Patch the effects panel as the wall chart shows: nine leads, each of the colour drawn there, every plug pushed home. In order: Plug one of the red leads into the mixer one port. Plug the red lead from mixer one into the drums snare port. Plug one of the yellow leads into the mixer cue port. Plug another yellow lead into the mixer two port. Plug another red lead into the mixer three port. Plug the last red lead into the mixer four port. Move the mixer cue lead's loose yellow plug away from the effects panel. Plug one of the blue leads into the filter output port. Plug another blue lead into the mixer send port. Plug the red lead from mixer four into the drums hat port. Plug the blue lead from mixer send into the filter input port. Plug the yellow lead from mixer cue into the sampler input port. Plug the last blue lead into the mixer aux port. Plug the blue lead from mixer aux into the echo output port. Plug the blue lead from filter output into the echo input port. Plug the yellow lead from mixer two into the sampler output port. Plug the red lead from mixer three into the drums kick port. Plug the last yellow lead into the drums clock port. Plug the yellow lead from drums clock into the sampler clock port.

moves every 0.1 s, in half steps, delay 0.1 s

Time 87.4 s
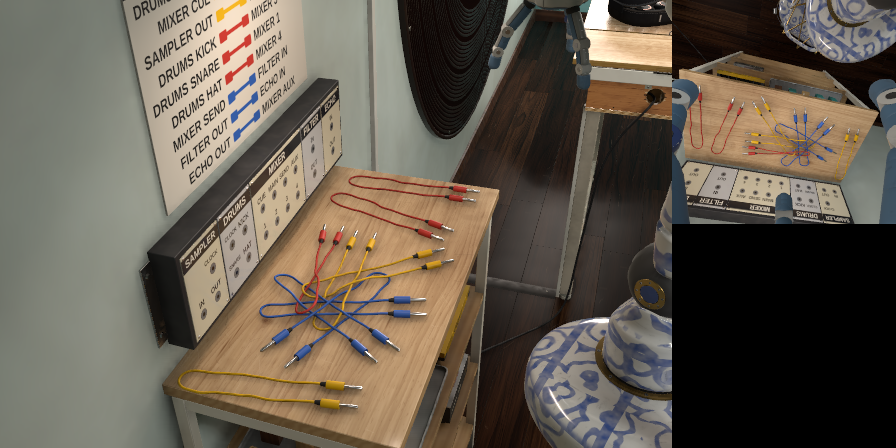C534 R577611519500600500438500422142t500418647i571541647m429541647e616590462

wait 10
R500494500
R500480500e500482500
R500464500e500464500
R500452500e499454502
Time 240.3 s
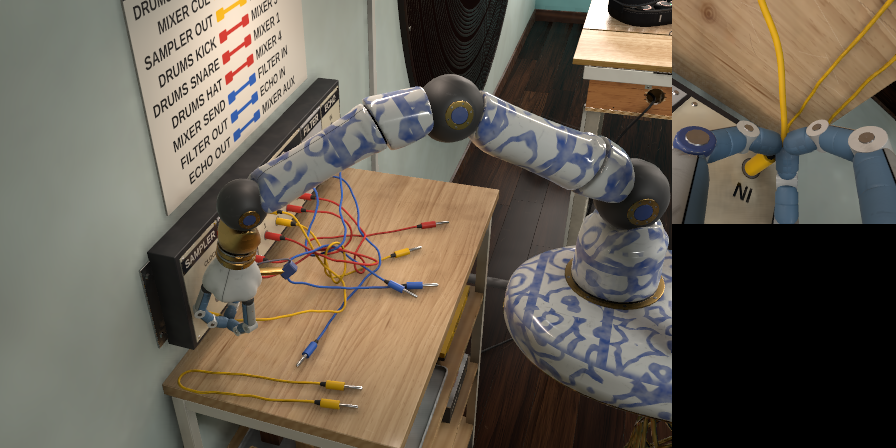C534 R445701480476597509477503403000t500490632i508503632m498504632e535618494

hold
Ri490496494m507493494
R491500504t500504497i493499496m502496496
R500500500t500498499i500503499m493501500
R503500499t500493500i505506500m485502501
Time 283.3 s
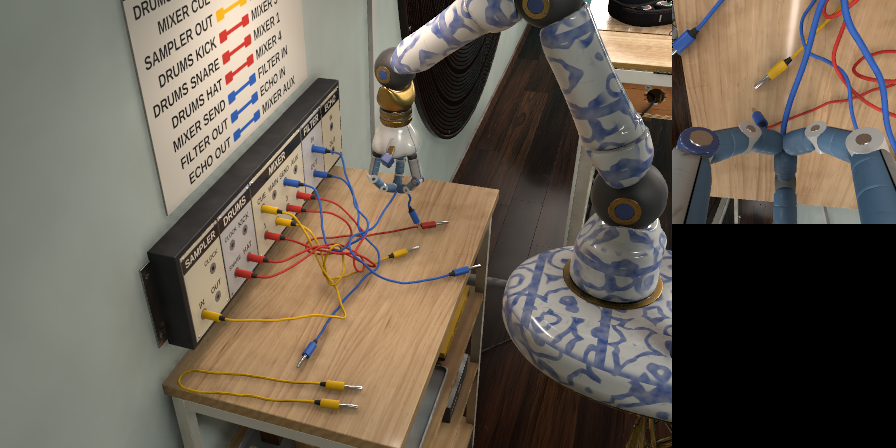C534 R520692561501600500428501570000t500491634i507504633m494505633e572586517

R485536498
R480530498
R479524497
R481520496
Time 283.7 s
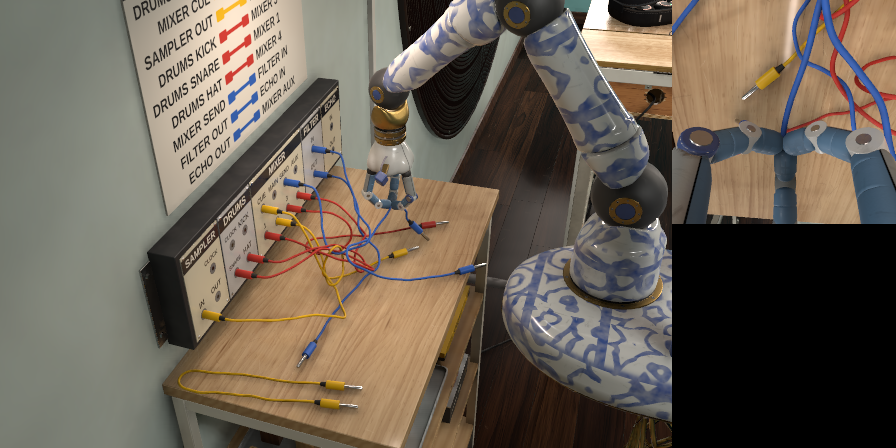C534 R517701561501600500428501570000t500491634i507504633m494505633e566589519

R486520497
R489522499
R496524500501500503500
R502526501
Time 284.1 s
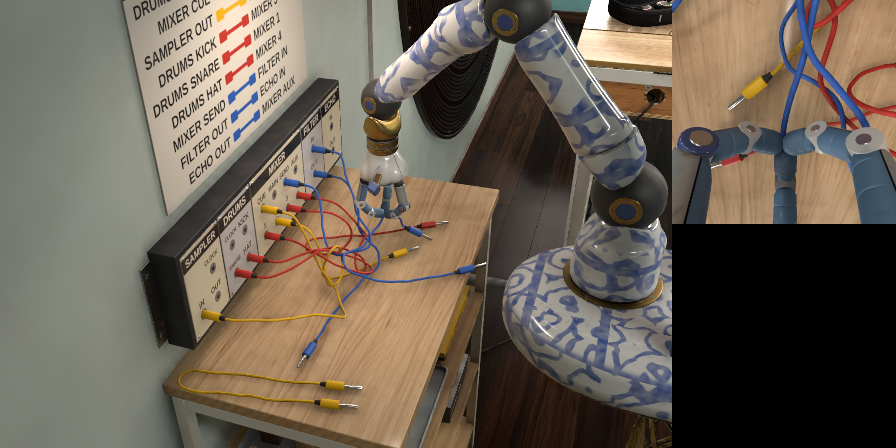C534 R513705560501600500428501570000t500491634i507504633m494505633e562592520

R506528501
R509530500
R512532502
R515532502
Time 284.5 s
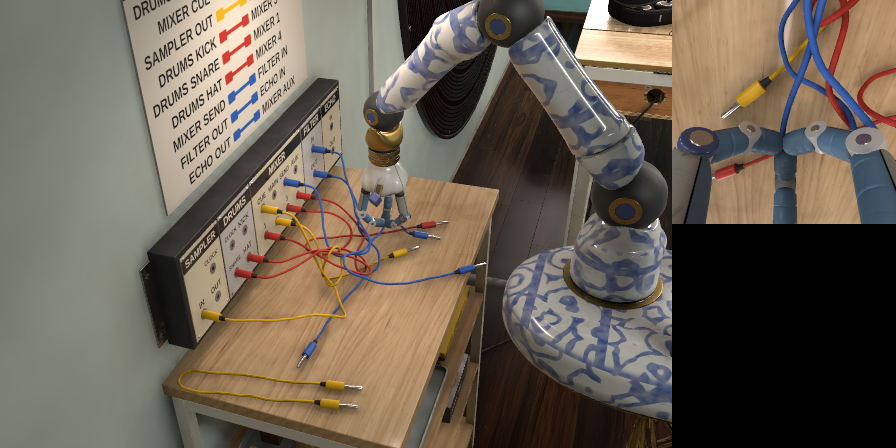C534 R514711560500600500428500570000t500491634i507504633m494505633e560594521

R517532503
R514528503
R514524503
R511518501
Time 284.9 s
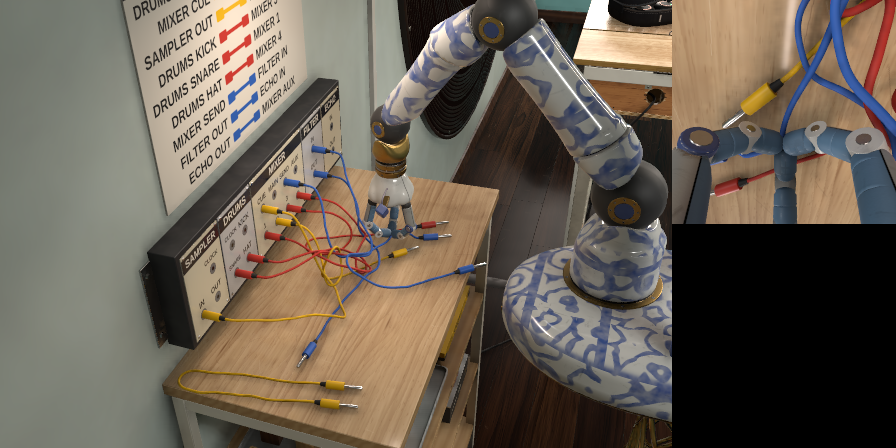C534 R517718561500600500428500570000t500491634i507504633m494505633e559596524

R506512501
R504506500
hold
hold
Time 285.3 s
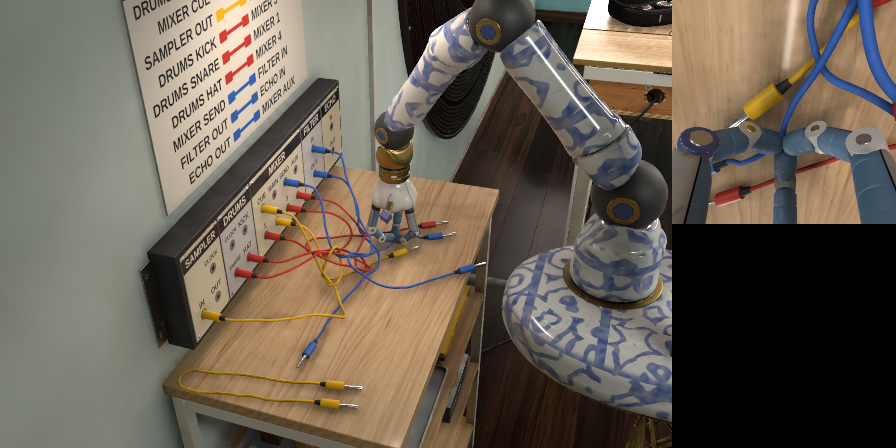C534 R519721561499600500428500570000t500491634i507504633m494505633e558597525

hold
R500502500i488494491m512492490
R500506500t500504495i494497494m506495493
R500508500t500495498i504503498m495501498
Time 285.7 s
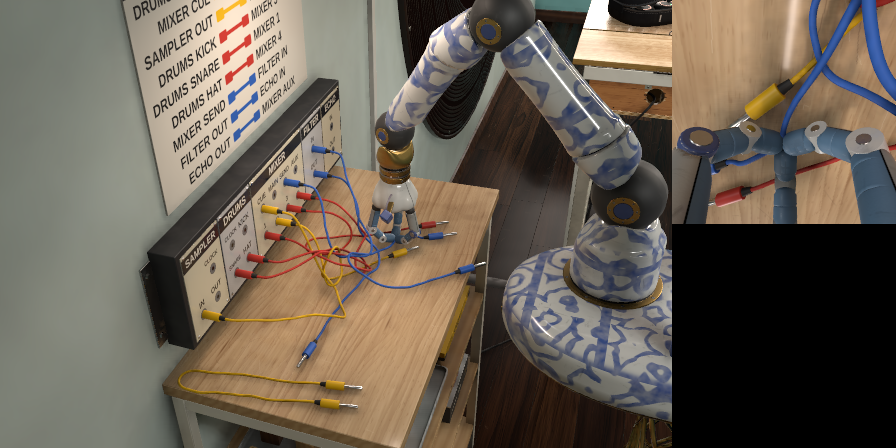C534 R519721561499600500428500570000t500491634i507504633m494505633e558597525

R499506502t500488499i511507499m488506499
R500504500t500488501i512508501m486507501
R500502500t500492500m490505501
R500500500t500497500i504502501m496502501
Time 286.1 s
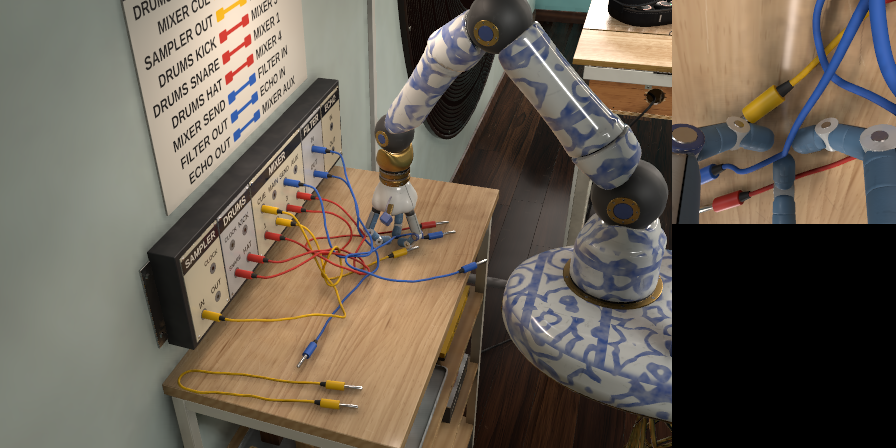C534 R519722561499600500428500570021t500480633i515509632m485509632e557597526

R500496500m499501500
R500488500
R502480501
R506464501500502500500t500501500
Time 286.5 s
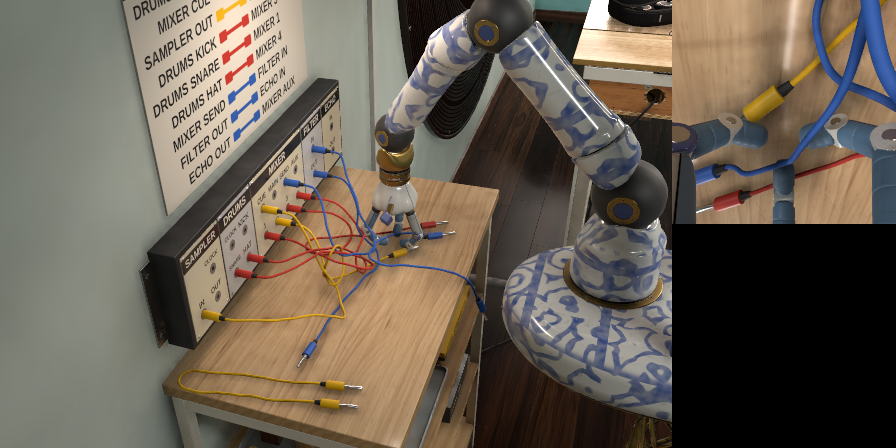C534 R519722561499600500428500570029t500477633i519511633m481511633e558597525

R513450501501508498500
R523442499500522500500
R532442500498536499500
R537452503498550499500
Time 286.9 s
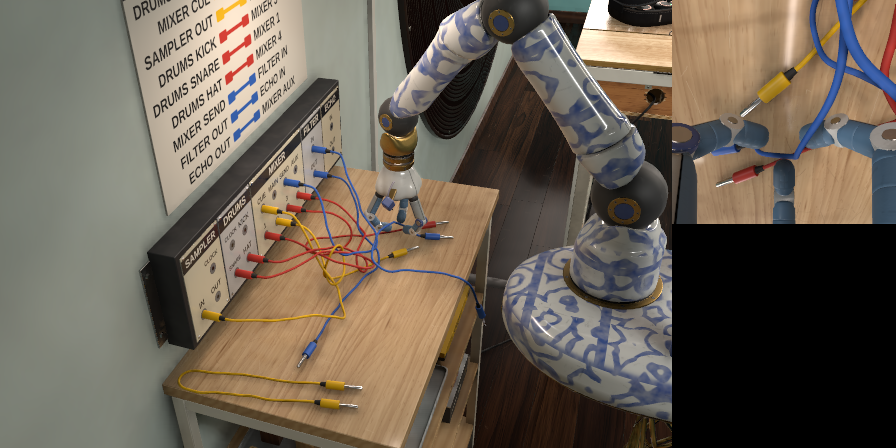C534 R521712561499600501433499575028t500478633i519511633m481511633e563592522

R535462504500556500500
R525476500501546498500
R516486500501530498500
R509494500498514499500
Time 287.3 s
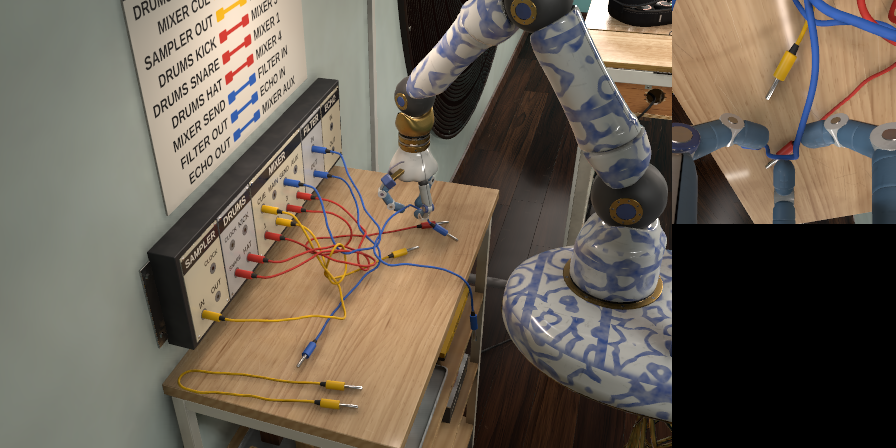C534 R528704562499600500463499593028t500478633i519511633m481511633e569587517

R503498502498506499500
hold
R498500499
hold
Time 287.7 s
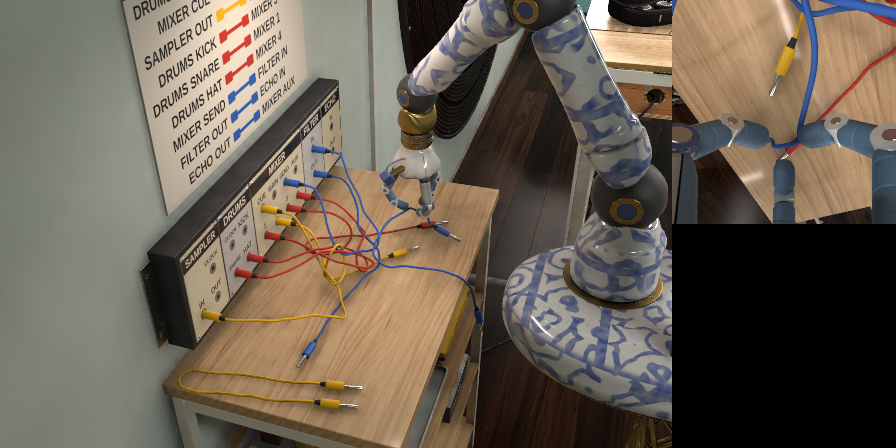C534 R529703562500600500470500595028t500478633i519511633m481511633e570586517

hold
hold
hold
hold
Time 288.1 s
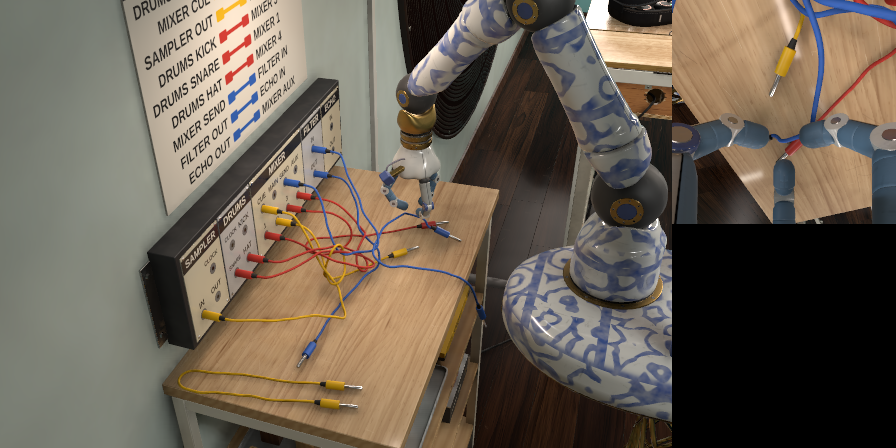C534 R529703562500600500470500595028t500478633i519511633m481511633e570586517

hold
hold
hold
hold
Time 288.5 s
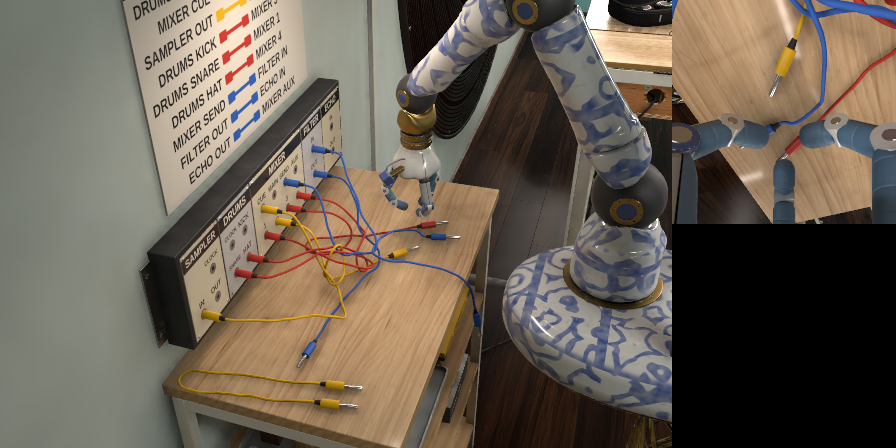C534 R529703562500600500470500595028t500478633i519511633m481511633e570586517

hold
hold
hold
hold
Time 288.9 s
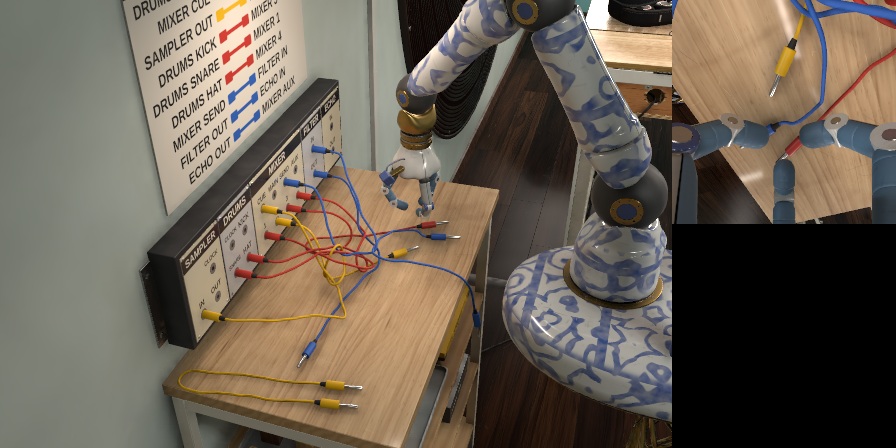C534 R529703562500600500470500595028t500478633i519511633m481511633e570586517

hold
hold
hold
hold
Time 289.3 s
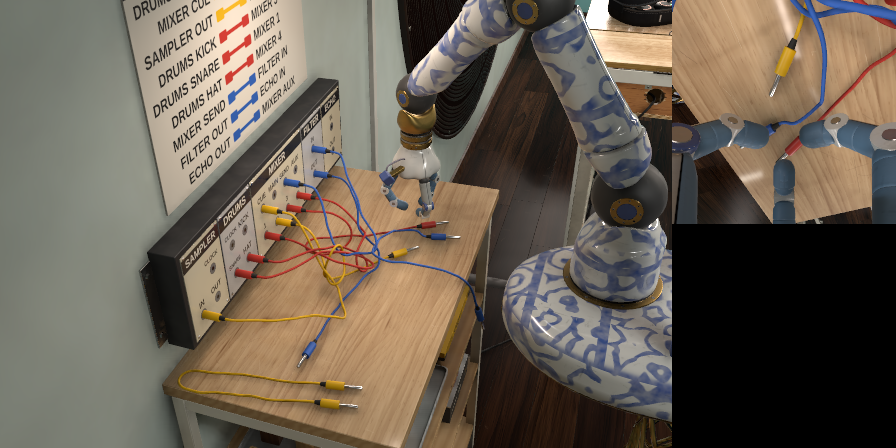C534 R529703562500600500470500595028t500478633i519511633m481511633e570586517

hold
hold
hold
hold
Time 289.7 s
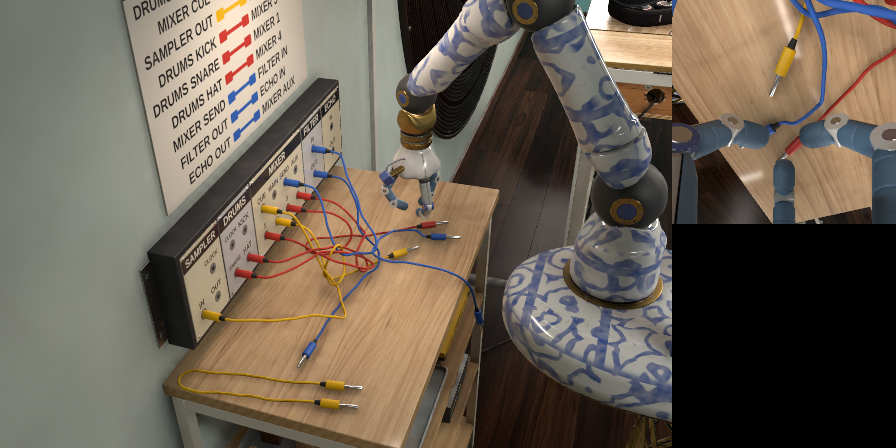C534 R529703562500600500470500595028t500478633i519511633m481511633e570586517

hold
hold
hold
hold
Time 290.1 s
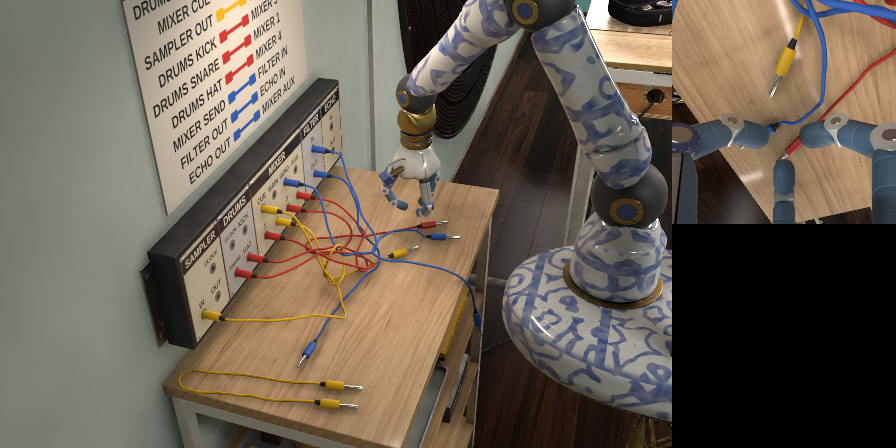C534 R529703562500600500470500595028t500478633i519511633m481511633e570586517

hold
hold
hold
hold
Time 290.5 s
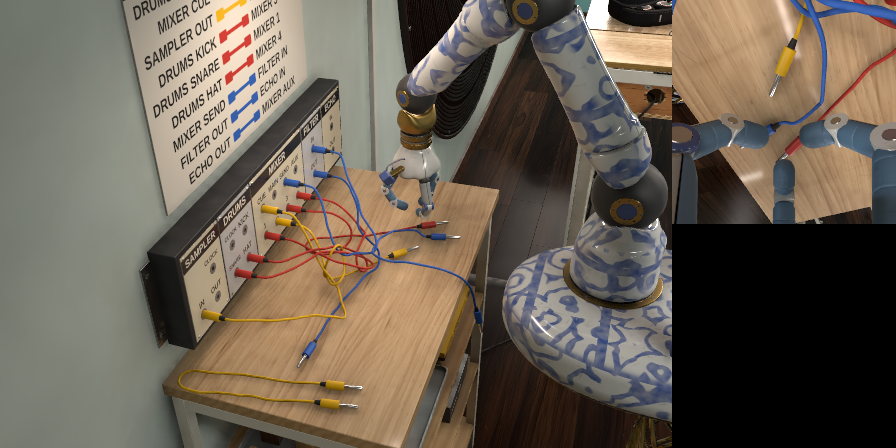C534 R529703562500600500470500595028t500478633i519511633m481511633e570586517

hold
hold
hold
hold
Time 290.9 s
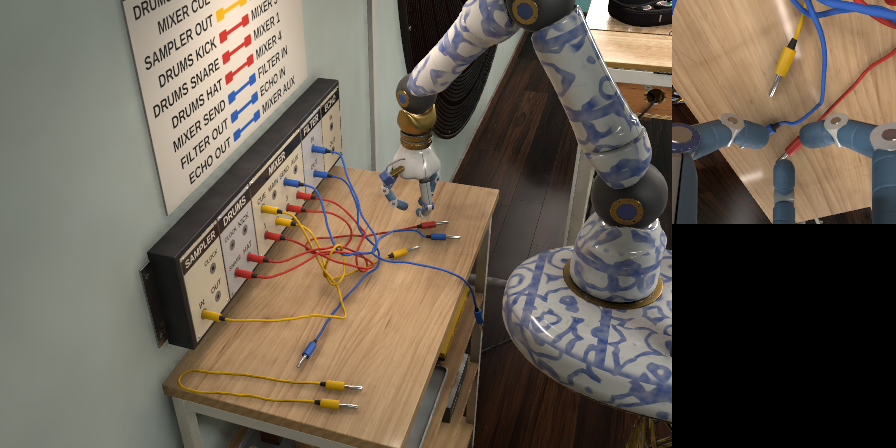C534 R529703562500600500470500595028t500478633i519511633m481511633e570586517

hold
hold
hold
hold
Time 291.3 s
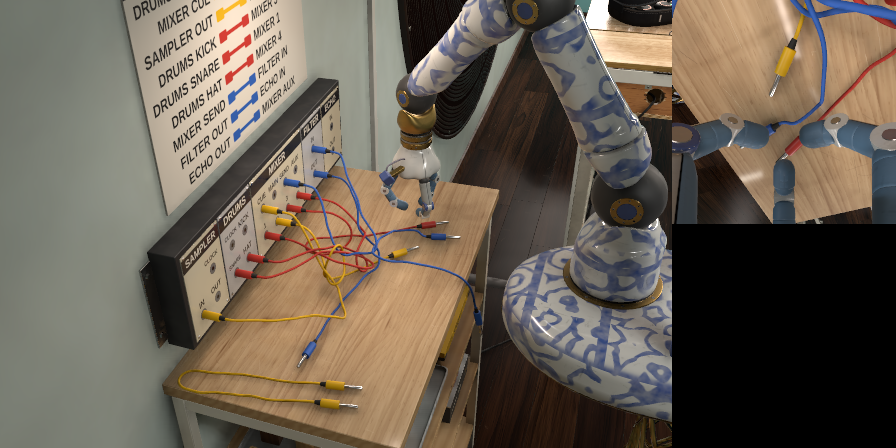C534 R529703562500600500470500595028t500478633i519511633m481511633e570586517

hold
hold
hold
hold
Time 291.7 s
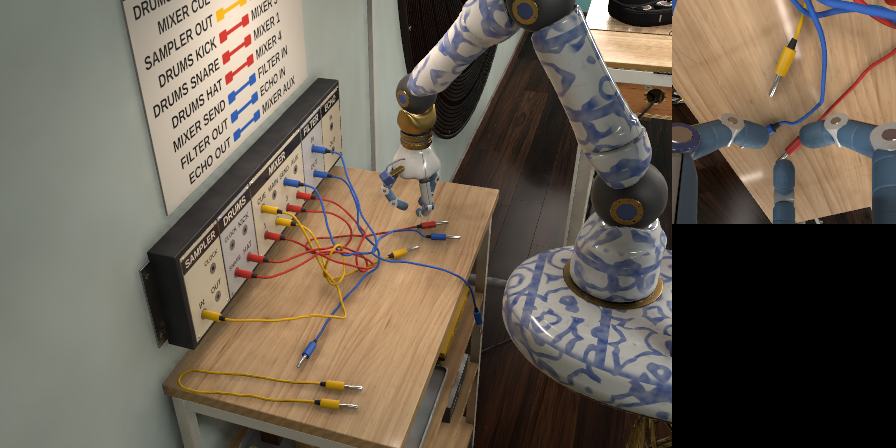C534 R529703562500600500470500595028t500478633i519511633m481511633e570586517

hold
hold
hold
R510496503500508500500t500502500i498499500m501499500
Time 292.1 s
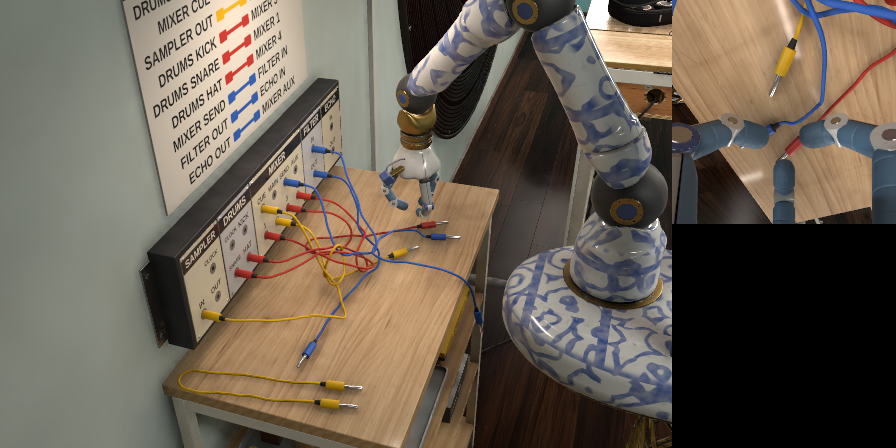C534 R529703562500600500470500595028t500478633i519511633m481511633e570586517

R519490506500518500500t500501499i497499499m502499499
R534482510500534500500t500507496i490495494m509495494
R540476514500544500500t500503500i497499500m503498500
R536480514500538500500t500504498i494496497m506497497
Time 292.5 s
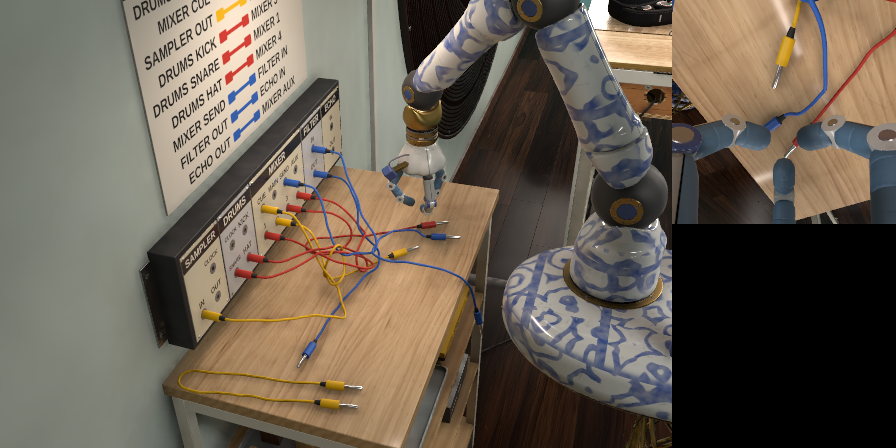C534 R533701563500600500482500598021t500481631i515509631m484509631e572585516

R527486509500526500500t500498502i502501503m498501503
R513494505501514498500t500502500i497498499m503498500
Rt500499502i503502502m497501503
R500500500
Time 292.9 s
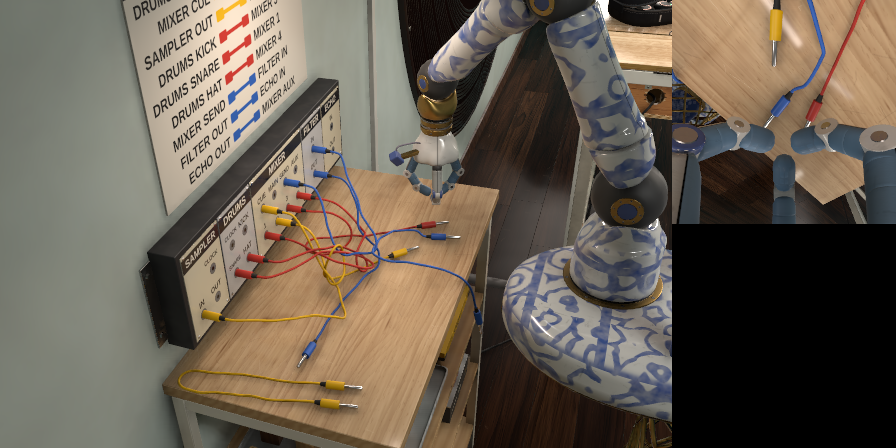C534 R539698565500600500503500600015t500483632i513507631m487508631e576583515

hold
R500500500t500497500i503502501m497502500
R496512502t500495500i505502501m496503500
R491528504500502500500
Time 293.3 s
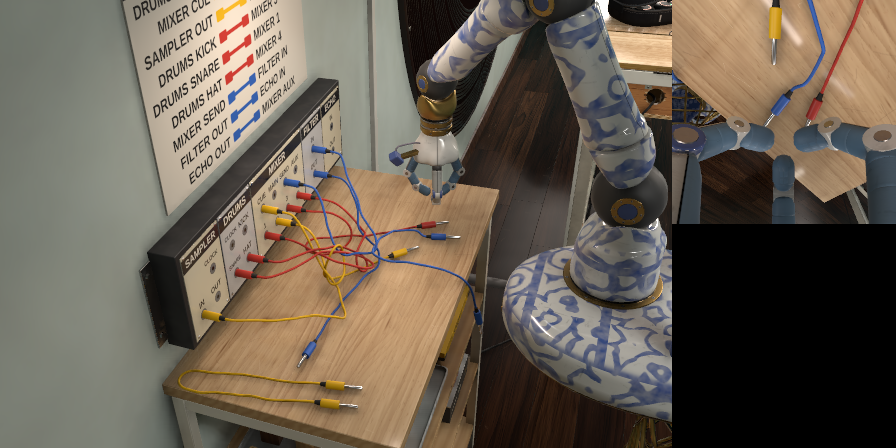C534 R539698565500600500503500600020t500482633i515509632m484509633e575583515

R487550506500508500500
R483566509500510500500
R482576511500510500500
R485574510502508501500
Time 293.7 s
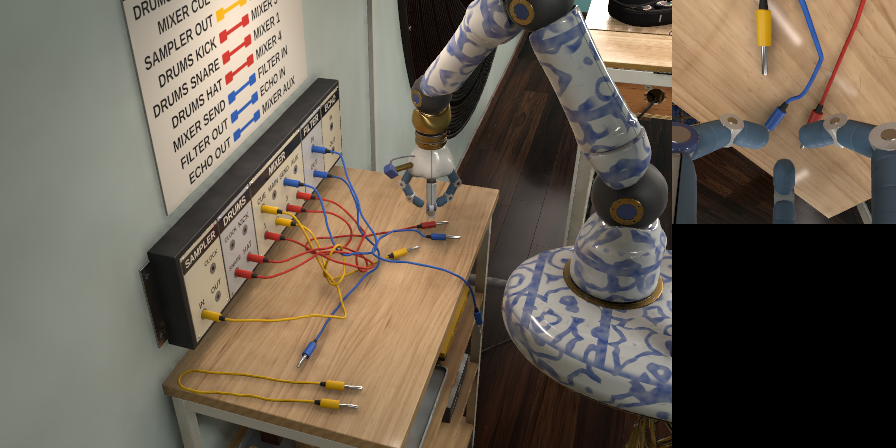C534 R536708567501600500508500600028t500478632i519511633m481511633e568588519

R490566506
R494552503501502503500
R497536501
R500522500
